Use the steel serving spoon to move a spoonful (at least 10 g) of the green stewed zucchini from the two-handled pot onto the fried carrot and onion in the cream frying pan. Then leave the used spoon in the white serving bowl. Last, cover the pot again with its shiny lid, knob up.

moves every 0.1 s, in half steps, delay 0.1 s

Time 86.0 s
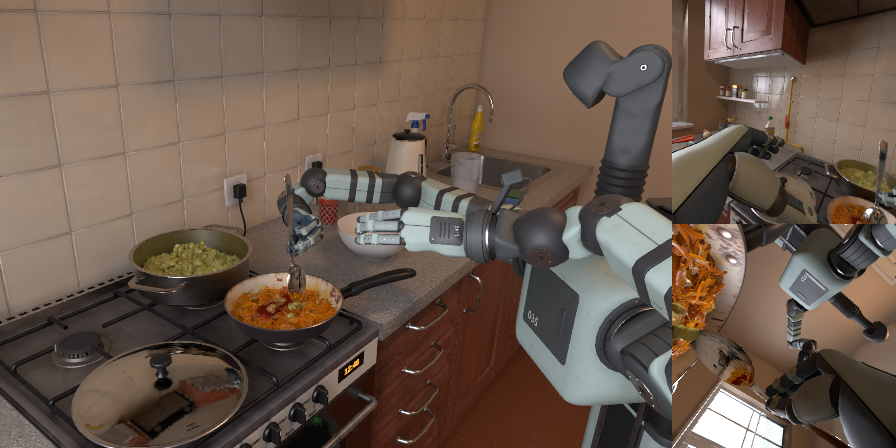C522 R480612496460518410588482456000t511532605i520541605m505544606r491537547e545597552 L521572424457547577590530532080t513510603i518411604m503411605r489410602e592563334

R502498498
hold
hold
hold
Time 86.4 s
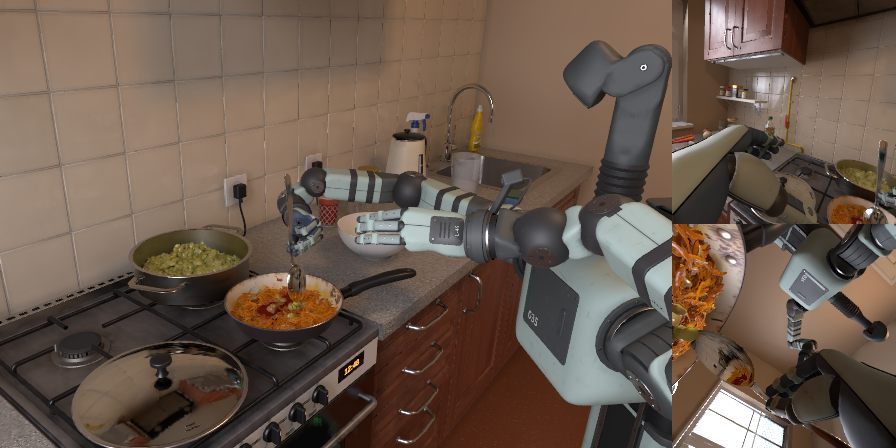C522 R480612496460519410588481456000t511532605i520541605m505544606r491537547e545597552 L521572424457547577590530532080t513510603i518411604m503411605r489410602e592563334

hold
hold
R504502499
R506504499
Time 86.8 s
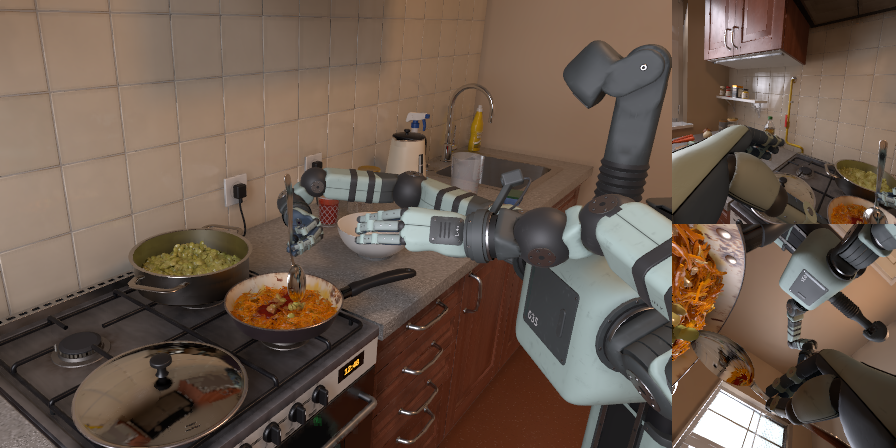C522 R480612496460519410588481456000t511532605i520541605m505544606r491537547e545597552 L521572424457547577590530532080t513510603i518411604m503411605r489410602e592563334

R510510502
R514512502
R520508503
R523498506502500502500t502512496m500493497
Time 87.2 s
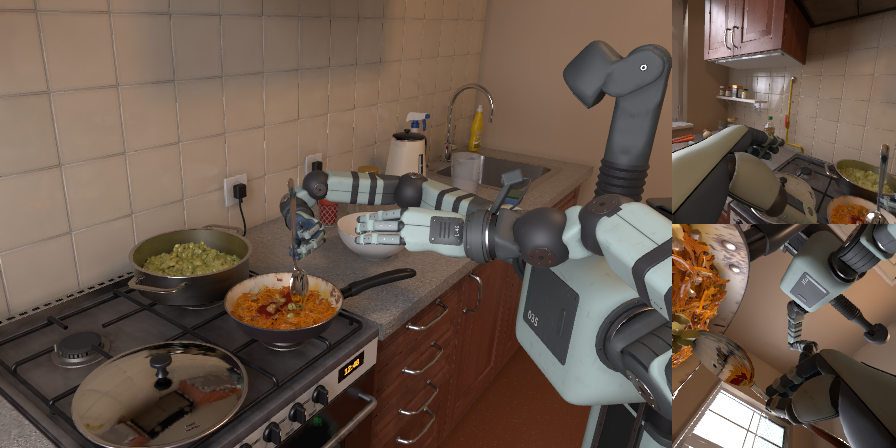C522 R482614496460519410588482456000t511532605i520541605m505544606r491537547e546598553 L521572424457547577590530532080t513510603i518411604m503411605r489410602e592563334

R529478509508500511500
R531462511515500523500
R531452511518502529500
R530450513518502529500
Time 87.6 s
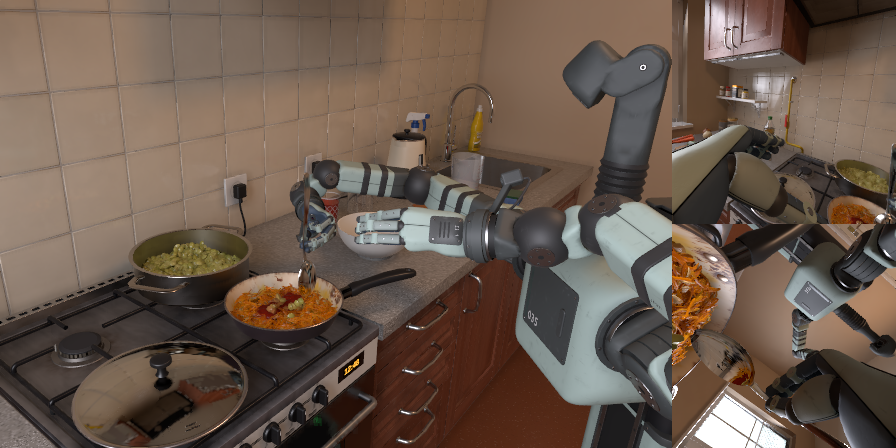C522 R487609499457521412589494455000t512532605i520541605m505543606r491537547e552595557 L521572424457547577590530532080t513510603i518411604m503411605r489410602e592563334

R533454519520500529500
R535460526520496529500
R535468536520494527500
R538476544520492525500
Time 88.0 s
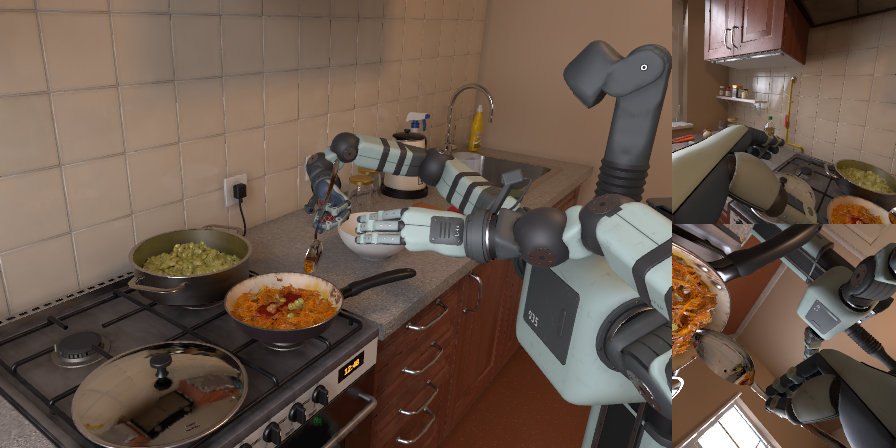C522 R495600505454524415588523458000t512532605i520541605m505543606r491537547e562581560 L521572424457547577590530532080t513510603i518411604m503411605r489410602e592563334

R540486553521490523500e526412474
R539492561519488519500
R540498569520486517500
R543506575522484516500
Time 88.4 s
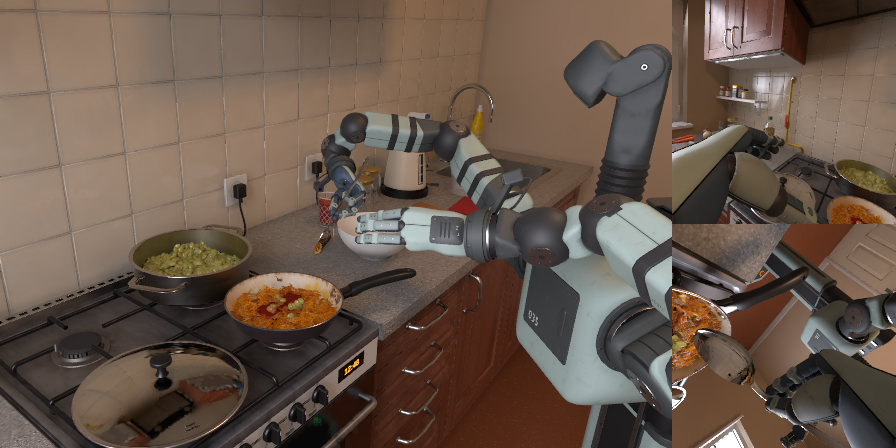C522 R502599516456528415587539469000t512532605i520541605m505543606r491537547e566568557 L521572424457547577590530532080t513510603i518411604m503411605r489410602e592563334

R548512582522482516500
R551514589524478516500
R553516591524478516500
R553516591526478516500
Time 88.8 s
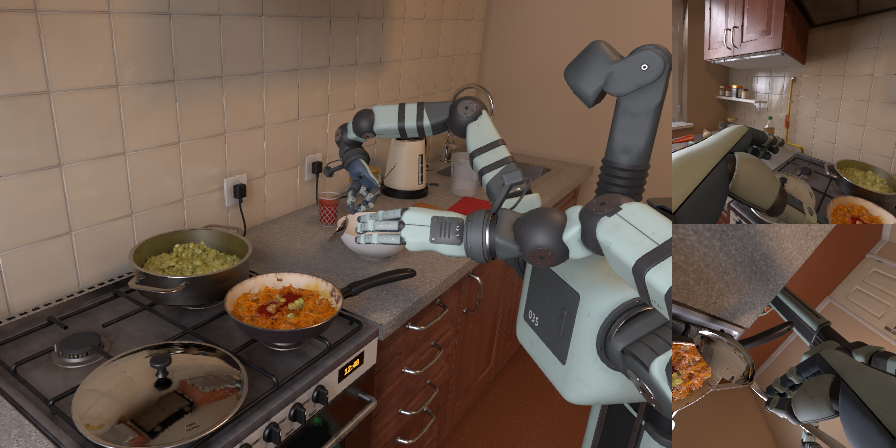C522 R512603534465538414584553488000t512532605i520541605m505543606r491537547e571553547 L521572424457547577590530532080t513510603i518411604m503411605r489410602e592563334

R553516591526476518500
R553516591526476516500
R553518591526476516500
R553520591526478516500
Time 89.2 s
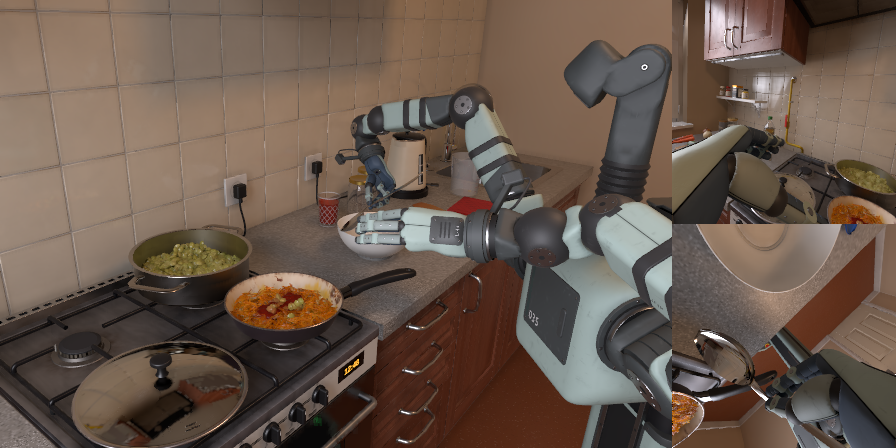C522 R523607554473549417577562512000t512532605i520542605m505543606r491537547e571547540 L521572424457547577590530532080t513510603i518411604m503411605r489410602e592563334

R553520591526478516500
R553518591526478516500
R551516589524478516500
R550516585524478516500t502512496i498495498m499493496
